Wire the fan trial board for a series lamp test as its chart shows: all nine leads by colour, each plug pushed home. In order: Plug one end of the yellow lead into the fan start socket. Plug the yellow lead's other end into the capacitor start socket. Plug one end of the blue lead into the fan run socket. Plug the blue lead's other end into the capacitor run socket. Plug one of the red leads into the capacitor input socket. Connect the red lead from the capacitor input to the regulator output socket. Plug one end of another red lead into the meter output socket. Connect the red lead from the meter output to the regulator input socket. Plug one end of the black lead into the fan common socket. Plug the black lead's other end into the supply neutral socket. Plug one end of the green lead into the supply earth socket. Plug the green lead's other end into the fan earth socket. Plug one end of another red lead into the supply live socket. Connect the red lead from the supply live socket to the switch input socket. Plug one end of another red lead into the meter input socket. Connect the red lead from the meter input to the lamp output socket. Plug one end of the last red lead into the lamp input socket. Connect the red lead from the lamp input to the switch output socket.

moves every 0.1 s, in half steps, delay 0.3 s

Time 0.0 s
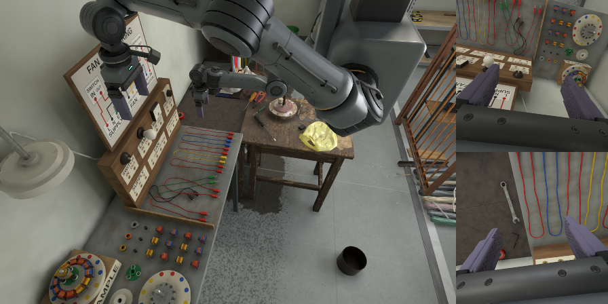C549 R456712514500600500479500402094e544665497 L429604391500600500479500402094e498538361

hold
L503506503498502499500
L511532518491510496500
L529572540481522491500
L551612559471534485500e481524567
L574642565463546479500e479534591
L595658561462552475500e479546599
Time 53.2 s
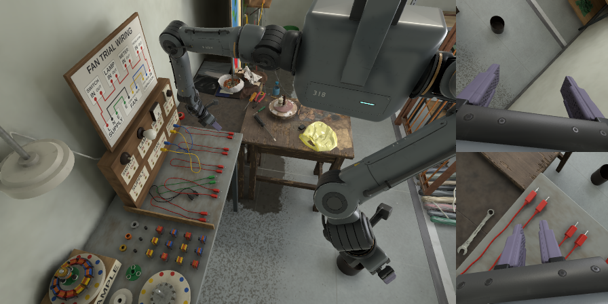C549 R475735502551585515552484416024e447600474 L578661306552585502539478411094e597556328

R515530495515522489500
R508518498509510495500
hold
R498500501500500500500
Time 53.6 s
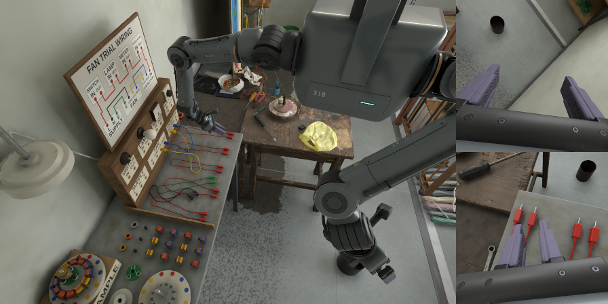C549 R481741500568573509517497401024e451614476 L578661306552585502539478411094e597556328

hold
hold
R519510506
R533522510498498501500
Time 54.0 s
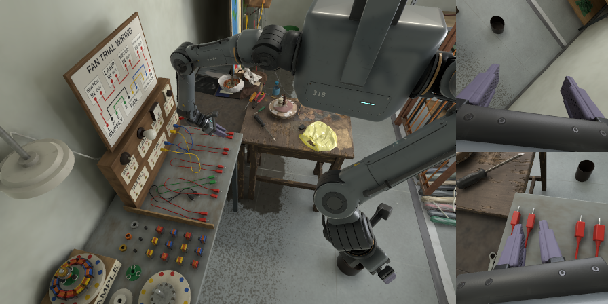C549 R482744500570571509512500401024e452618476 L578661306552585502539478411094e597556328

R534530508
R523530505
R511524501
R506516500500500500476
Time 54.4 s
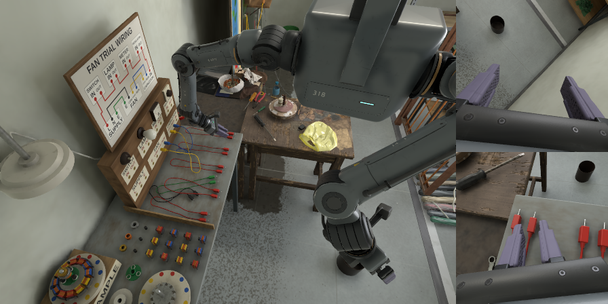C549 R486746501570571509512500401024e453620477 L578661306552585502539478411094e597556328

R500510500
hold
R500500500
hold
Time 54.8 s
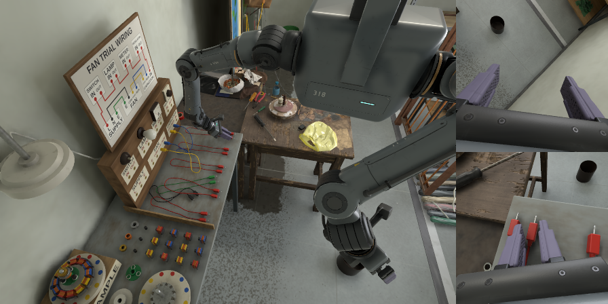C549 R489751502570571509513499401024e456626477 L578661306552585502539478411094e597556328

hold
R500496500
R496478501500498500500
R492460502498494501500
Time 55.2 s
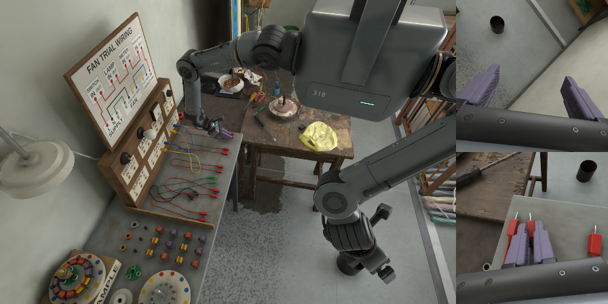C549 R489752502570571509513499401012e456626477 L578661306552585502539478411094e597556328

R483448506489480504500
R477446507478462505500
R473450509473448507500
R471458509471438507500
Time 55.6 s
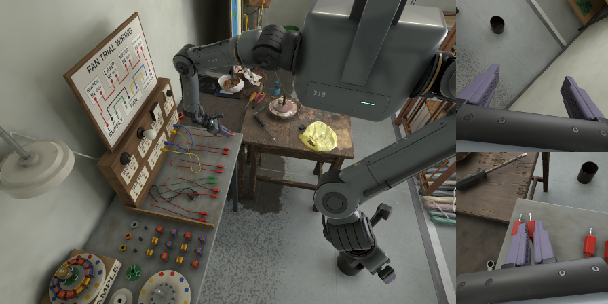C549 R488746502569572510517498401012e454621477 L578661306552585502539478411094e597556328

R468462510468434506500
R461464510470434505500
R456468512471434507500
R454470513471432507500
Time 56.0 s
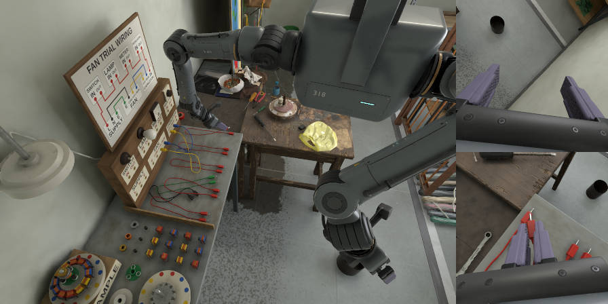C549 R482735504558578521556481419012e449606475 L578661306552585502539478411094e597556328

R452472514473432509500
R447476513476432510500
R444480514478430511500
R442484515482430514500
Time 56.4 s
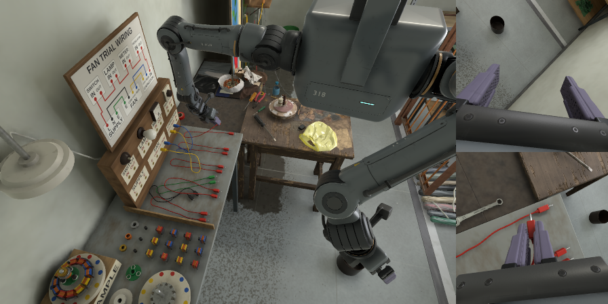C549 R472728507541587529588471463012e446594473 L578661306552585502539478411094e597556328

R440486515485430518500
R437490514487430519500
R437496514491432524500
R437500514495432529500
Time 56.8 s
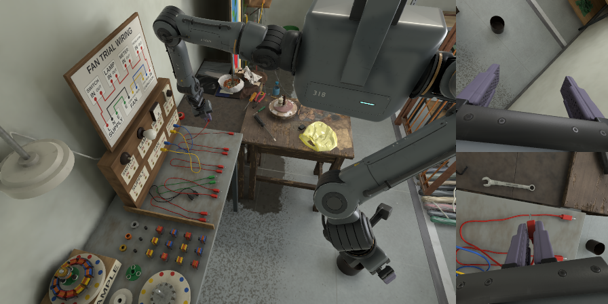C549 R459724510516594530596478517012e446586470 L578661306552585502539478411094e597556328

R440504515500432532500
R442510515505434534500
R444514514512438538500
R447518511518442543500
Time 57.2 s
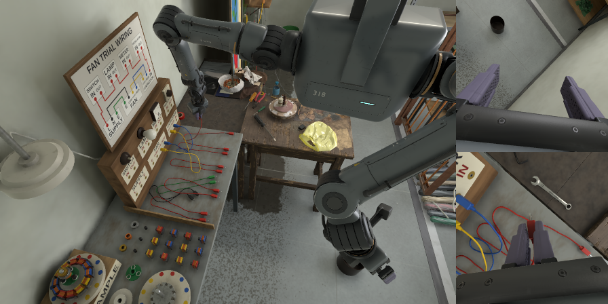C549 R445723513483595525576497565012e446585470 L578661306552585502539478411094e597556328

R451522512522450541500
R456524512522460537500
R459528509515476527500
R465528507507488515500
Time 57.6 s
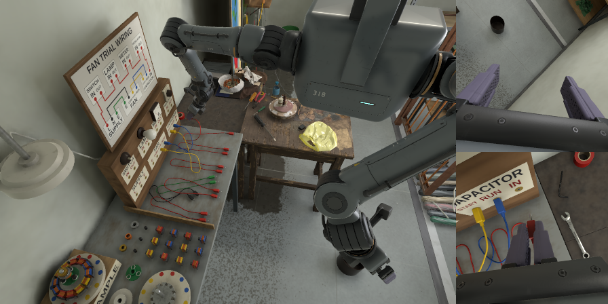C549 R433726516447583519539504592012e448596475 L578661306552585502539478411094e597556328

R478518503
hold
R500502500500500500500
hold
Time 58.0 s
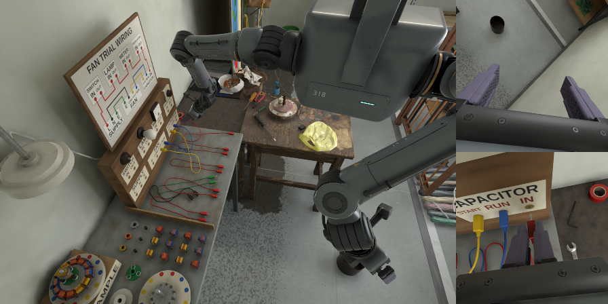C549 R425732518432571516523500597012e452610481 L578661306552585502539478411094e597556328

hold
R498500501
R494500502
R487500504
R483500506
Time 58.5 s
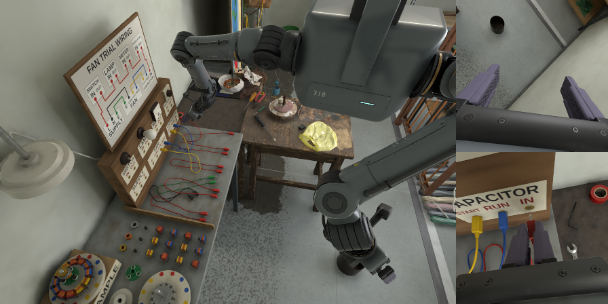C549 R424732518431571516523500597012e453611481 L578661306552585502539478411094e597556328

R480498504
R478498505
R471498507
R467496509
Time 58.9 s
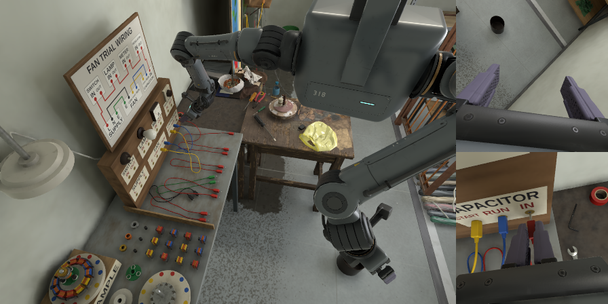C549 R422732519431571516523500597012e453611481 L578661306552585502539478411094e597556328

R471494507
hold
R480494504
hold
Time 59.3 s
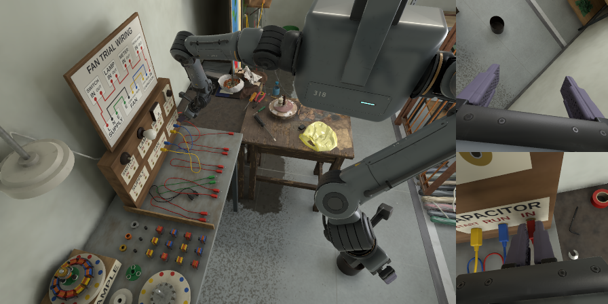C549 R419732519432572516523500597012e452610481 L578661305552585502539478411094e597556328

R482494504
R490498503
R498500501502500506515
R500500500501500504509
hold
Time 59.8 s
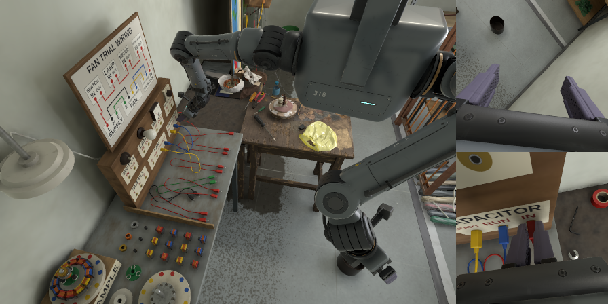C549 R418732519433572516523500597012e452610481 L578661306552585502539478411094e597556328

hold
hold
hold
R504498499500500500503
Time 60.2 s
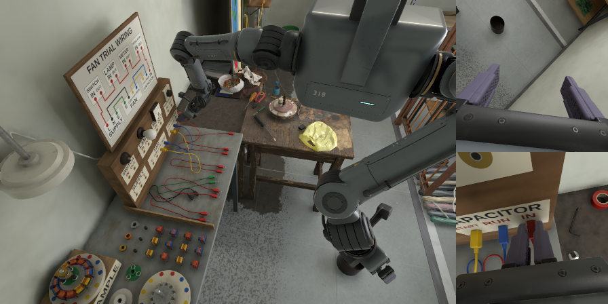C549 R418732519432571516523500597018e452611481 L578661306552585502539478411094e597556328

R518488496
R534476493
R549468490494510494500
R558468490486524488500
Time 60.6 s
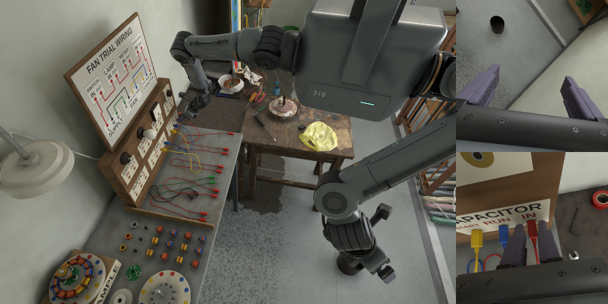C549 R419732519432571516523500597021e452610481 L578661306552585502539478411094e597556328

R551474490475540481500
R548484491469554474500
R546490493470562474500
R548494493474564473500
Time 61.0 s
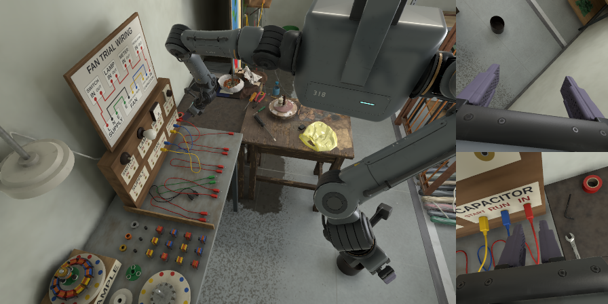C549 R430725517438577519536506593024e450603479 L578661306552585502539478411094e597556328

R551498494479568473500
R553500493483570474500
R554504493488570475500
R556508492490572476500
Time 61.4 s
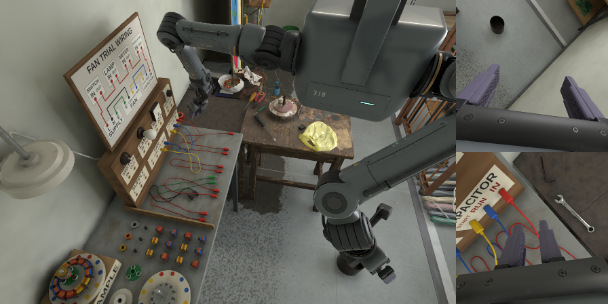C549 R441723515465591523575512565024e446591473 L578661306552585502539478411094e597556328

R556512492495572478500
R556514492500572479500
R558518490503572478500
R556520490508570479500
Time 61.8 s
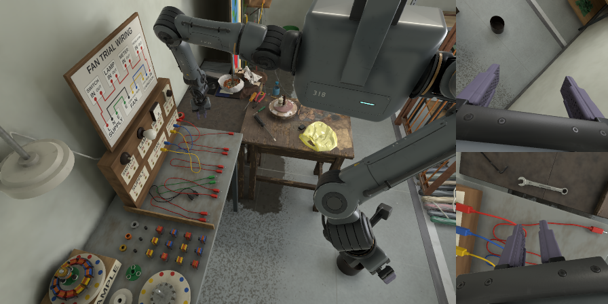C549 R453724514495597525599501517024e446586471 L578661306552585502539478411094e597556328

R554522491510570480500
R554524493514570479500
R552526492517570480500
R547528489520568479500
